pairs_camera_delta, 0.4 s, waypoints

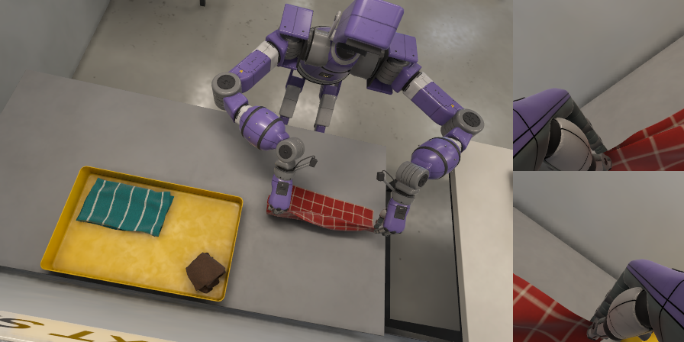R 71 126 1002, -14 50 86, -14 84 -52, 0, tips 14 43 125, 16 55 126, 6 45 63, -10 44 55. L 407 195 1018, -15 50 86, 15 -84 52, 0, tips 16 -39 124, 17 -53 126, 7 -45 63, -10 -43 55. Base. Camera 1882, 12 -36 -93

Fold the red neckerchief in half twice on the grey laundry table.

R: position x=-21 y=+94 z=+34 rotation rx=-5.2 ry=-1.0 rz=-0.3 thumb thumb_x=+3 thumb_y=+28 thumb_z=-12 index index_x=+6 index_y=-29 index_z=-14 middle middle_x=+0 middle_y=+0 middle_z=+0 ring ring_x=+0 ring_y=+0 ring_z=+0 | L: position x=-21 y=+94 z=+34 rotation rx=-5.6 ry=-1.3 rz=-0.7 thumb thumb_x=+2 thumb_y=-24 thumb_z=-10 index index_x=+4 index_y=+25 index_z=-12 middle middle_x=+0 middle_y=+0 middle_z=+0 ring ring_x=+0 ring_y=+1 ring_z=+1 | base forward=+0 left=+0 turn_left=+0.0
